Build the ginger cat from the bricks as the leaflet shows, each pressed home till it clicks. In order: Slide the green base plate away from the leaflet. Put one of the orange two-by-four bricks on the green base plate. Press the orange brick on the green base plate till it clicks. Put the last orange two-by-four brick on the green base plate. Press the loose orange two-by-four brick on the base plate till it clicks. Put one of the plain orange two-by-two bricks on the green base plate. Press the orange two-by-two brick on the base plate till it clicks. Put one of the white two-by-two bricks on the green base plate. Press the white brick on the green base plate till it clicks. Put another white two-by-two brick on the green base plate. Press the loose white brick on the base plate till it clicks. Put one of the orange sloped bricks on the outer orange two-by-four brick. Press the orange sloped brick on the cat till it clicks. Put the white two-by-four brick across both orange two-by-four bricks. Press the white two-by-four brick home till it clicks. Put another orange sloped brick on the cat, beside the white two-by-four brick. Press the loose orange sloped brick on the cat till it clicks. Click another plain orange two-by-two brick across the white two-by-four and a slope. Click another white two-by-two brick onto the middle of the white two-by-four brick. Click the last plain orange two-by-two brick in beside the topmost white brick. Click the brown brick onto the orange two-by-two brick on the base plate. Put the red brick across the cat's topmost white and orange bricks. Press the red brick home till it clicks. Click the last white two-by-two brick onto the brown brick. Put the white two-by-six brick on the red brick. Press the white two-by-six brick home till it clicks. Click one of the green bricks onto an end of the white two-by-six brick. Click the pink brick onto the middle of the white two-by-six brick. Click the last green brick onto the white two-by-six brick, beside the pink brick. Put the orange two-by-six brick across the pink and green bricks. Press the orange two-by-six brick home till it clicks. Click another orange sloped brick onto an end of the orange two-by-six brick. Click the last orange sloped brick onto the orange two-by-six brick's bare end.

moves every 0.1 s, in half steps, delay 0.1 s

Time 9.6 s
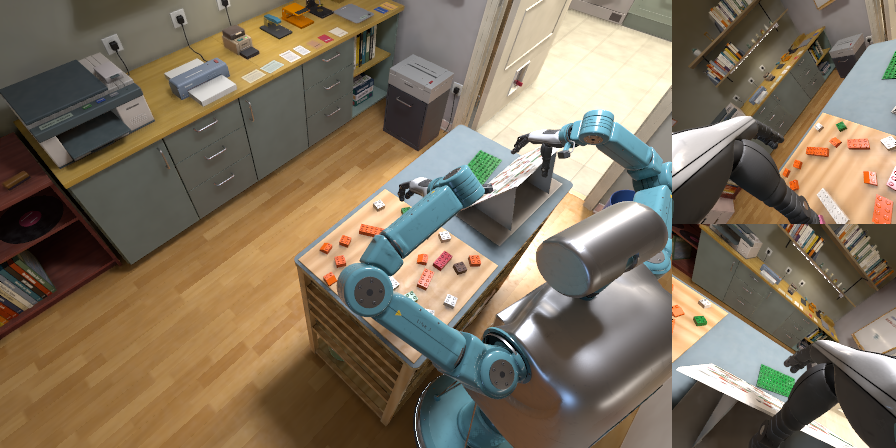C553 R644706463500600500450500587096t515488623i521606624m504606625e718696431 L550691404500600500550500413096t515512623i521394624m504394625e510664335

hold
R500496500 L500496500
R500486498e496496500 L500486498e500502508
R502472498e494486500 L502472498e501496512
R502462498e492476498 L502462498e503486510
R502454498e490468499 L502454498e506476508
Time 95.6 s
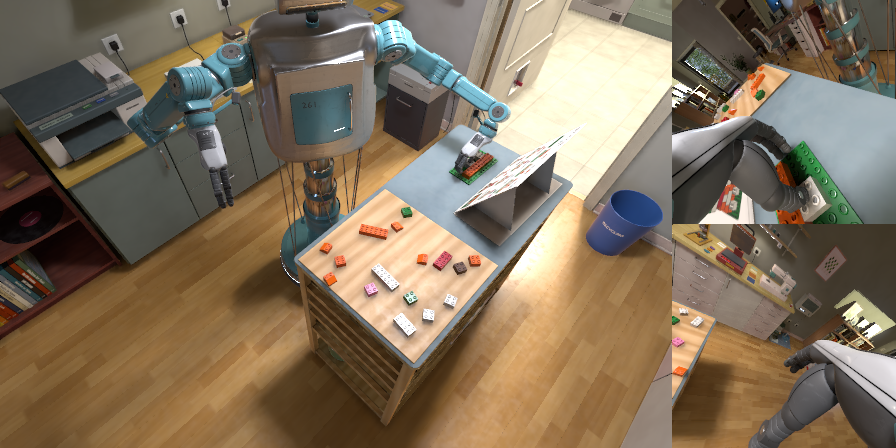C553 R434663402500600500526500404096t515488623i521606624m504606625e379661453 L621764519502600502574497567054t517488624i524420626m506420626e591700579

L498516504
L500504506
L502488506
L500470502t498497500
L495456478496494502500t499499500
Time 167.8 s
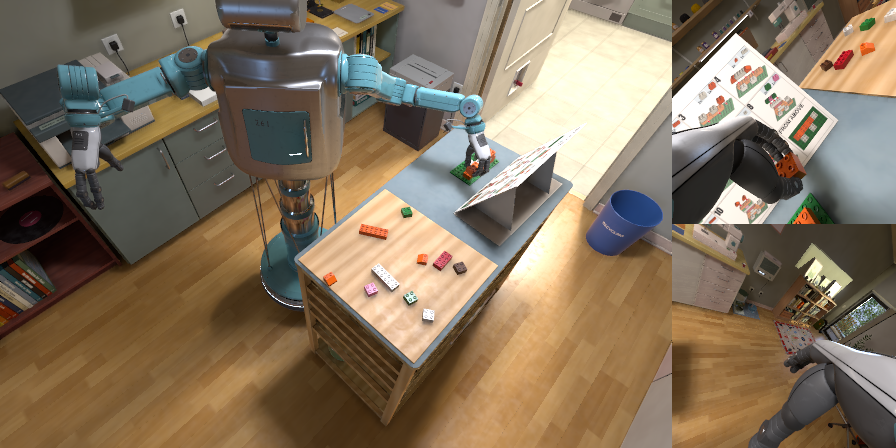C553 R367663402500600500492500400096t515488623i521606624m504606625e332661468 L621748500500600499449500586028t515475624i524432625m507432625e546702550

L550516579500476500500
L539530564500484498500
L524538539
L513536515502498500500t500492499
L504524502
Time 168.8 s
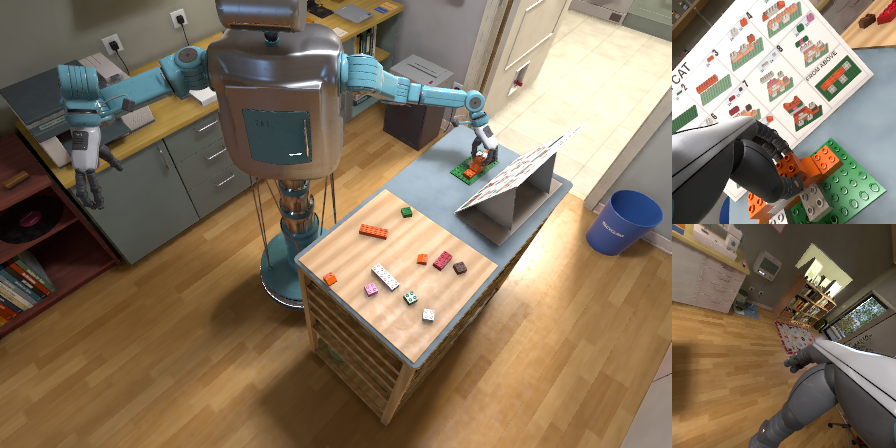C553 R367663402500600500492500400096t515488623i521606624m504606625e332661468 L633756519500600500434500575028t516475625i524432625m506433625e549702549

hold
L502502502
L500504500t499492498m500503499
L500504500
L500506500
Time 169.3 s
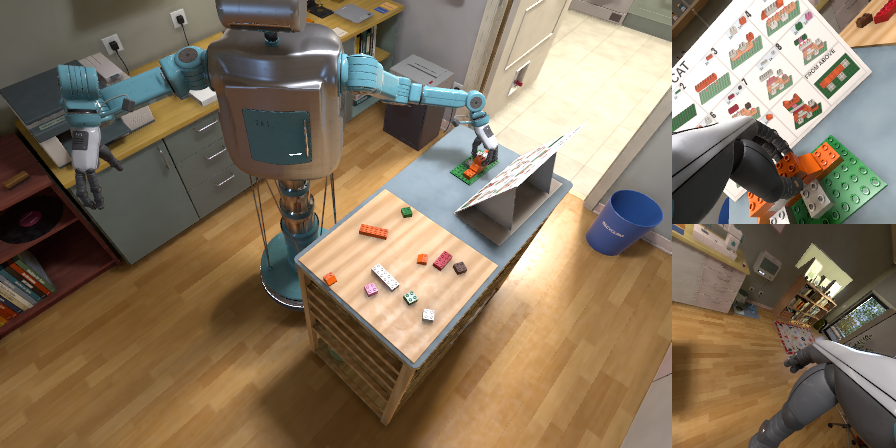C553 R367663402500600500492500400096t515488623i521606624m504606625e332661468 L634757520500600500435500576028t516475625i524432625m506433625e550701548

L502506500
L502506500
L500506500
hold
L500506500
hold
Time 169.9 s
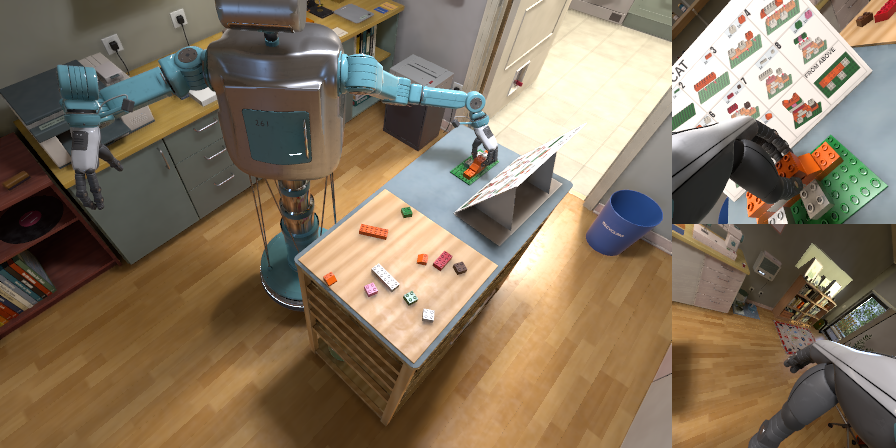C553 R367663402500600500492500400096t515488623i521606624m504606625e332661468 L634758520500600500435500576027t515475624i524433625m506433624e550702548

hold
L500508500t500485496i499507498m500507498
Lt501476493i499512497m500511497
L500512500t502472490i498513496m500513495
L500516500i498513496
L498520500
L500522500m499512496
L500518500
hold
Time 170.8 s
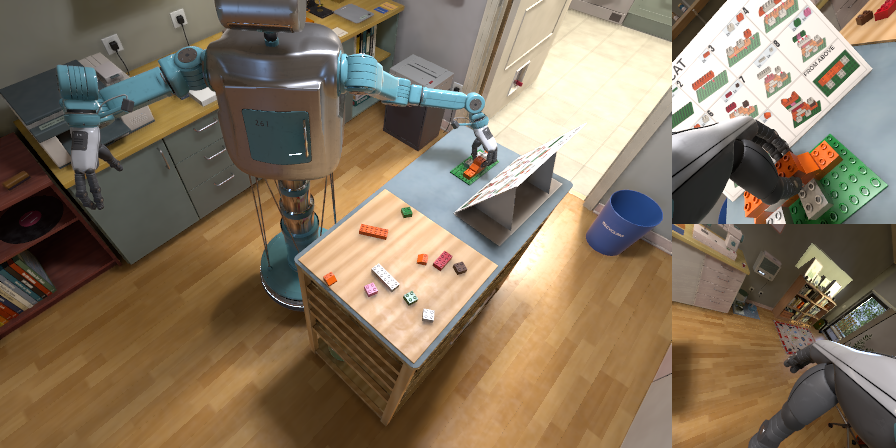C553 R366663402500600500492500400096t515488623i521606624m504606625e332661468 L634759520500600500435500576026t515474624i523434625m507434624e551702547

hold
L500508500t501479494i499509498m500509497
L498500500t500492498i500503499m500503499
L500500500t500501500i500499500m500499500
Lt500501500i500499500m500499500
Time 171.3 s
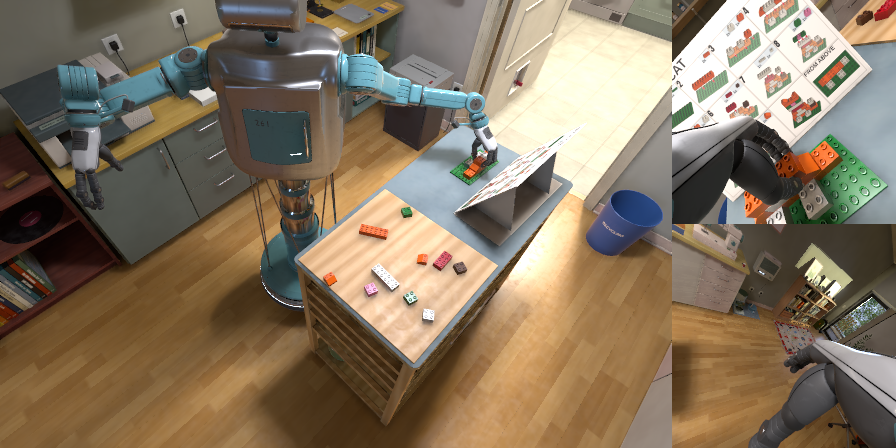C553 R367663402500600500492500400096t515488623i521606624m504606625e332661468 L634759520500600500435500576028t515475624i524433625m507433624e550702547

Lt500501500i500498500m500498500
L500496500t500502500i500498500m500498500
L500480500t500505500i500494500m500494500
L496462496t500510500i500490500m500490500
L477452479500502500500t500508500i500491500m500491500
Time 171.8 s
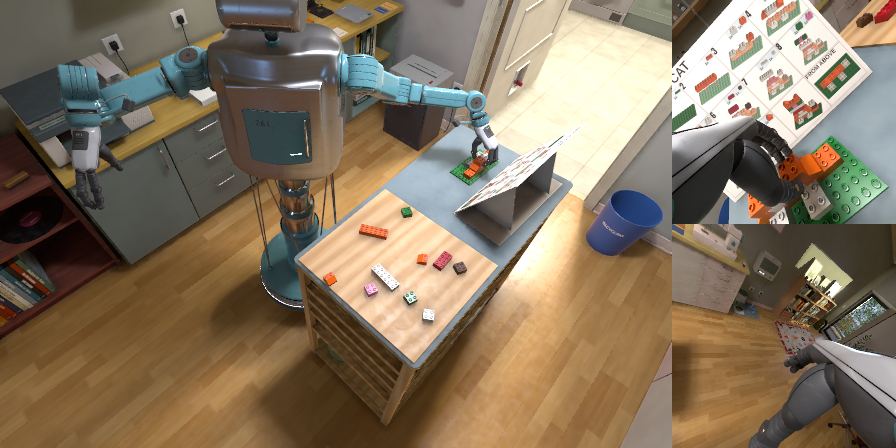C553 R367663402500600500492500400096t515488623i521606624m504606625e332661468 L634756519500600500435500576037t515480624i524428625m507428624e550701548

L456450460500506500500m500494500e467502520
L437468441500508500500m500497501
L428490428500508500500
L426502420498508500500i500499501
L430502418498510500500
